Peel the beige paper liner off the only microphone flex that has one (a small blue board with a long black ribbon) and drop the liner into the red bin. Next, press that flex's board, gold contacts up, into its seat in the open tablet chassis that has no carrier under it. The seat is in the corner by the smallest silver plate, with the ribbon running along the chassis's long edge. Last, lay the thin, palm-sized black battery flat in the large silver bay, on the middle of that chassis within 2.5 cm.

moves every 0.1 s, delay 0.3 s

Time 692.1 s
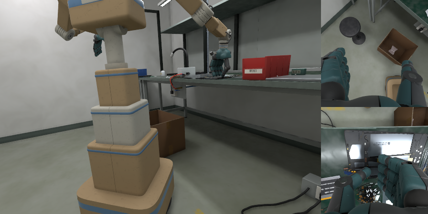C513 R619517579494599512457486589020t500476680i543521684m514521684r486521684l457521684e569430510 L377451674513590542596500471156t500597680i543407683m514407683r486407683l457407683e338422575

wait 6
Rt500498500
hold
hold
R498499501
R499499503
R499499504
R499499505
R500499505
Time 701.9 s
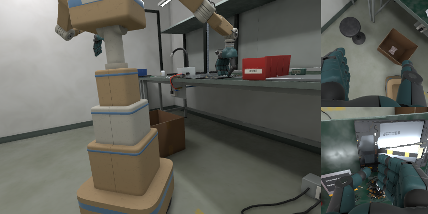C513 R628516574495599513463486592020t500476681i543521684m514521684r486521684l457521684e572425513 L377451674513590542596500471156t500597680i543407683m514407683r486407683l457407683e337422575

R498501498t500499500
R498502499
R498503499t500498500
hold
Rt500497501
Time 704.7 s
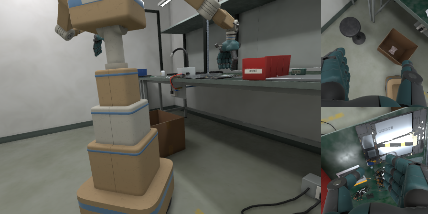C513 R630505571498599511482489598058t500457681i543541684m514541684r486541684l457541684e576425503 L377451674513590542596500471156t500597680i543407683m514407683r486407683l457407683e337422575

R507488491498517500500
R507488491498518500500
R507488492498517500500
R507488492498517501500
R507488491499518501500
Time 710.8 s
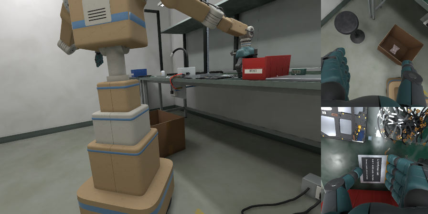C513 R652519553500600500585500553070t500451680i543546684m514546684r486546684l457546684e583435511 L377476674513590542596500471156t500597680i543407683m514407683r486407683l457407683e337447576

hold
hold
R498498498
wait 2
Rt500503501i500497500m500497500r500497500l500497500
Rt500508501i500491500m500491500r500491500l500491500
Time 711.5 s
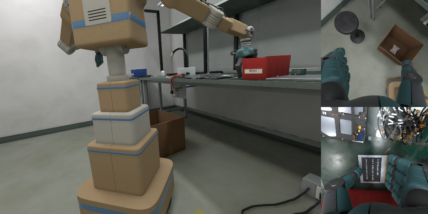C513 R652519553500600500585500553070t500451680i543546684m514546684r486546684l457546684e583435510 L377476674513590542596500471156t500597680i543407683m514407683r486407683l457407683e337447576

Rt500512500i500488500m500488500r500488500l500488500
R497499498t500502500i500499500m500499500r500499500l500499500
Rt500505498i500500499m500500499r500500499l500500499
Rt500509498i500499499m500499499r500499499l500498499
Rt500509498i500497499m500497499r500497499
hold
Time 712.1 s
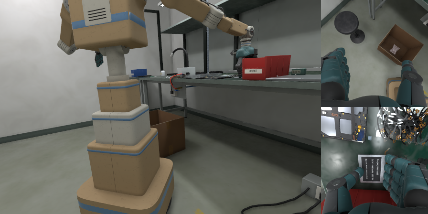C513 R652519553500600500585500553059t500455681i543540684m514540684r486540684l457540684e583435510 L377476674513590542596500471156t500597680i543407683m514407683r486407683l457407683e337447576

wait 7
R497498499
R497497499
hold
R497496499
R497495498
R498494498
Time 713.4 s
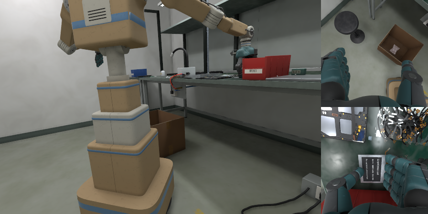C513 R652519553500600500585500553059t500455680i543540683m514540683r486540683l457540683e583435510 L377476674513590542596500471156t500597680i543407683m514407683r486407683l457407683e337447576

R498493498
R497494499
hold
hold
R493493500
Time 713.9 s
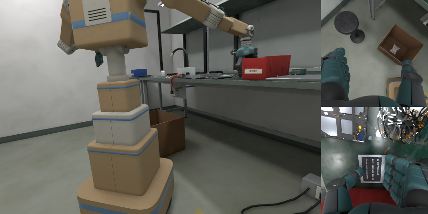C513 R652518553500600500585500553059t500456680i543540683m514540683r486540683l457540683e583435509 L377476674513590542596500471156t500597680i543407683m514407683r486407683l457407683e337447576

R487488501
R482488501501501500500
R478491503501503500500
R474493504500503500500
R472494506500502500500
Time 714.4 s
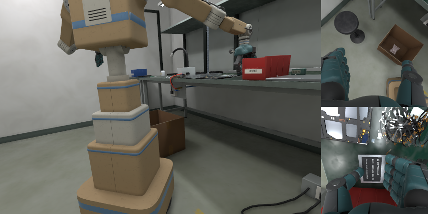C513 R648515553500600500585500553059t500456680i543540683m514540683r486540683l457540683e583437504 L377476674513590542596500471156t500597680i543407683m514407683r486407683l457407683e337447576

R471496507500502501500
R470496508500503501500
R470497512501503501500
R470497516501503501500
R470498518500503501500
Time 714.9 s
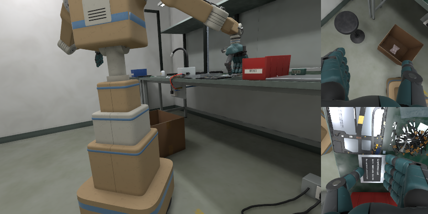C513 R634513556501600500587499549059t500456680i543540683m514540683r486540683l457540683e582442492 L377476674513590542596500471156t500597680i543407683m514407683r486407683l457407683e337447576

R471498519500502501500
R473498520500502501500
R476498522
R478499522500501500500
R480500523
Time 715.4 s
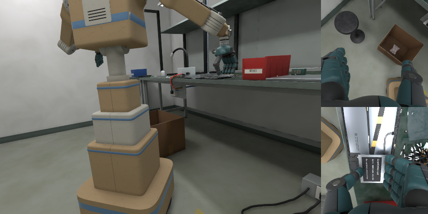C513 R618513565500600500590500544059t500456680i543540683m514540683r486540683l457540683e579448491 L377476674513590542596500471156t500597680i543407683m514407683r486407683l457407683e337447576

R482500523
R483500522500501501500
R486501518
R490502514
R493502511
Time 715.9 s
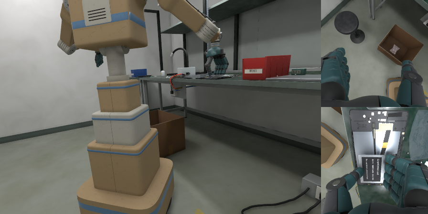C513 R607514578500600500591500542059t500456680i543540683m514540683r486540683l457540683e573454501 L377476674513590542596500471156t500597680i543407683m514407683r486407683l457407683e337447576

R494501509
R497500505501500499500
R498499501
hold
hold
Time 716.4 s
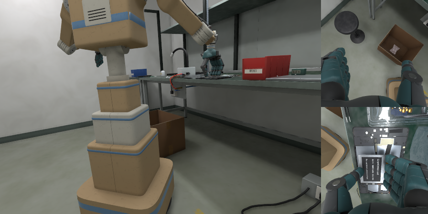C513 R602515585500600500591500542059t500456680i543540683m514540683r486540683l457540683e569457509 L377476674513590542596500471156t500597680i543407683m514407683r486407683l457407683e337447575

hold
hold
R501498499
R502499499
hold
hold
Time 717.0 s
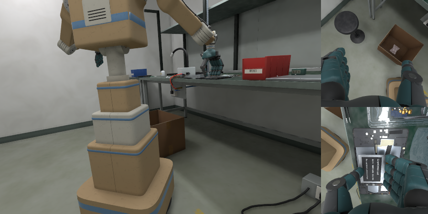C513 R602516586500600500591500542059t500456680i543540683m514540683r486540683l457540683e568457509 L377476674513590542596500471156t500597680i543407683m514407683r486407683l457407683e337447575

hold
R500499500
R501500501
R502500501
R502500501499500500500
hold
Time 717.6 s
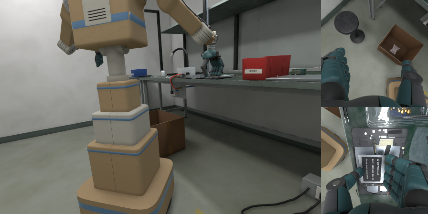C513 R603516586500600500591500542059t500456680i543540683m514540683r486540683l457540683e568457510 L377476674513590542596500471156t500597680i543407683m514407683r486407683l457407683e337447575

hold
hold
hold
R500499499
R500501499
R499501499
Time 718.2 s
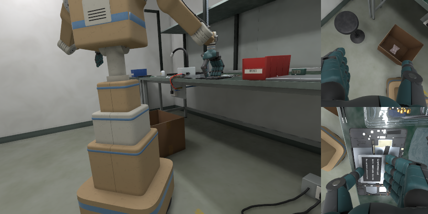C513 R603517587500600499591500542059t500456680i543540683m514540683r486540683l457540683e568456511 L377476674513590542596500471156t500597680i543407683m514407683r486407683l457407683e337447575

R499501499
R499501499
R500501499
R500502498
R499498499
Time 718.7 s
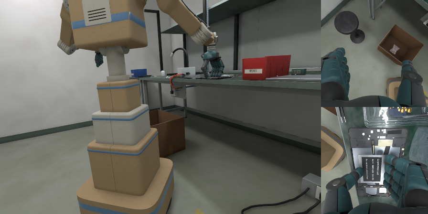C513 R603518587500600499591500542059t500456680i543540683m514540683r486540683l457540683e568457512 L377476674513590542596500471156t500597680i543407683m514407683r486407683l457407683e337447575

hold
R500498499
hold
hold
hold
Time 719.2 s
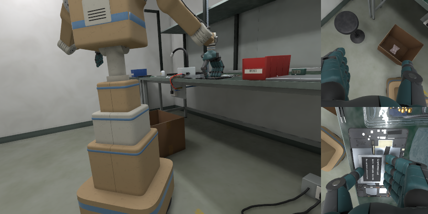C513 R603518587500600499591500542059t500456680i543540683m514540683r486540683l457540683e568457512 L377476674513590542596500471156t500597680i543407683m514407683r486407683l457407683e337447576

hold
R500499499
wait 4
Rt500508499i500498500m500498500r500498500l500498500
Rt500502500i500502500m500502500r500502500l500502500
R499500499t500496500i500505500m500505500r500505500l500505500
Rt500494500i500506500m500506500r500506500l500506500
Rt500492500i500506500m500506500r500506500l500506500
Rt500493500i500506500m500506500r500506500l500506500
Rt500496500i500506500m500506500r500506500l500504500
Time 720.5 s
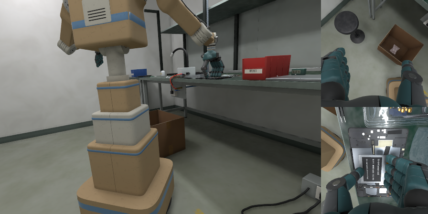C513 R603518587500600500591500542062t500455680i543543683m514543683r486543683l457543683e568457512 L377476674513590542596500471156t500597680i543407683m514407683r486407683l457407683e337447576

Rt500499500l500502500
Ri500505501m500503501r500505501
Rm500501501
R501499498l500501501
R501498498
R501496499
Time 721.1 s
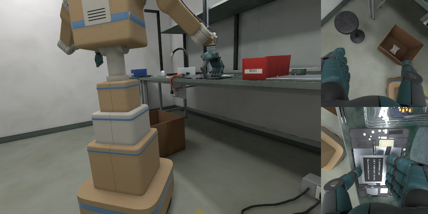C513 R603518587500600499591500541072t500449680i543547683m514547683r486547683l457547683e567457512 L377476674513590542596500471156t500597680i543407683m514407683r486407683l457407683e337447576

R501492499i500501500r500502500
R500483498i500499500r500499500
R499472496
R500462493
R499454490
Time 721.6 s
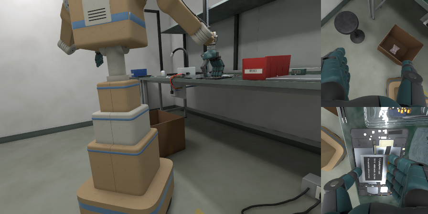C513 R603516587500600499591500542074t500449680i543549684m514549684r486549684l457549684e568457511 L377476674513590542596500471156t500597680i543407683m514407683r486407683l457407683e337447576

R499449487
R500448484
R500460486
R500481492
hold
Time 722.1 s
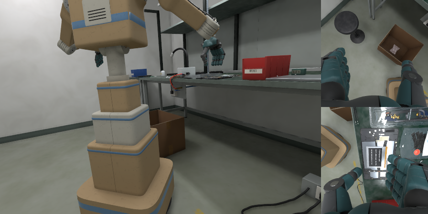C513 R603496583501600500591499542073t500449680i543548684m514548684r486548684l457548684e575449506 L377476674513590542596500471156t500597680i543407683m514407683r486407683l457407683e337447575

R500499499
hold
hold
hold
hold
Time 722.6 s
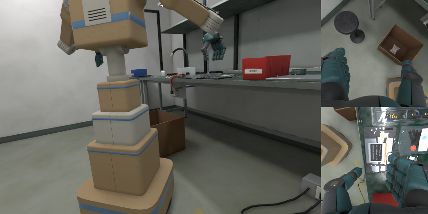C513 R603486580500600499591500542073t500449680i543548684m514548684r486548684l457548684e580444503 L377476674513590542596500471156t500597680i543407683m514407683r486407683l457407683e337447576

hold
hold
hold
hold
hold
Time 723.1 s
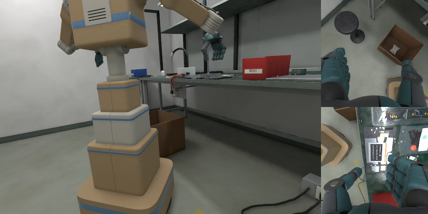C513 R603486579500600499591500542073t500449680i543548684m514548684r486548684l457548684e580444503 L377476674513590542596500471156t500597680i543407683m514407683r486407683l457407683e337447576

hold
hold
hold
hold
hold
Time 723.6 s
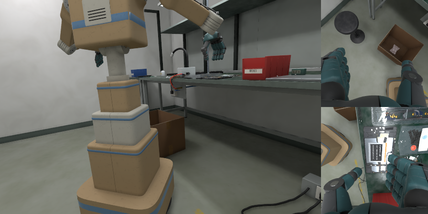C513 R603486579500600499591500542073t500449680i543548684m514548684r486548684l457548684e580444503 L377476674513590542596500471156t500597680i543407683m514407683r486407683l457407683e337447576

done
